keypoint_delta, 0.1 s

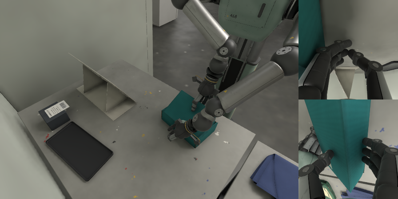R 236 653 593, -25 95 -19, 73 31 61, 60, tips 0 -41 145, 23 37 146, 0 38 147, -23 38 147. L 92 744 484, -45 84 30, -63 -6 -78, 0, tips 0 8 145, 23 -2 146, 0 -7 148, -23 -16 146. Base. Camera 1583, -2 71 71, 100 3 0

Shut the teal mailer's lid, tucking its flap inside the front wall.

R480505484530518524509495507t500503500i500496500m500496499r500497499 L502503503499501498499501498t500498499i500499500m500503499r500497500 B500500500
